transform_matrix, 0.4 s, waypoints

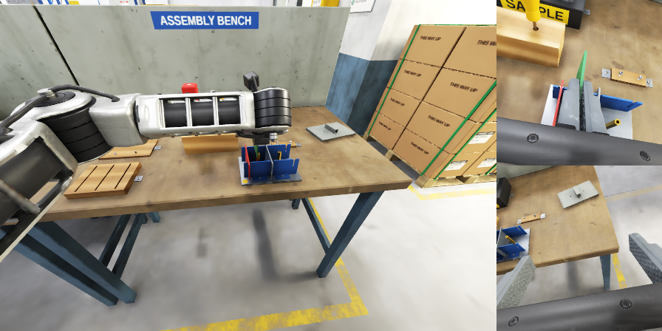R 376 -397 293, 83 15 -54, 17 -98 0, 110. L 572 9 139, 80 13 -58, 16 -99 0, 3. Base. Camera 126 5 373, 78 4 -63, 5 -100 0
right matrix: 0.534 0.173 0.827 0.376 0.094 -0.985 0.145 -0.397 0.840 0.000 -0.542 0.293; gripper: 0.110
left matrix: 0.572 0.164 0.804 0.572 0.094 -0.986 0.134 0.009 0.815 -0.001 -0.580 0.139; gripper: 0.003
base: 0.000 0.000 0.000

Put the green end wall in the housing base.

right matrix: 0.534 0.174 0.828 0.376 0.093 -0.985 0.147 -0.398 0.841 -0.001 -0.542 0.294
left matrix: 0.570 0.159 0.806 0.590 0.092 -0.987 0.129 -0.100 0.816 0.001 -0.578 0.124; gripper: 0.000
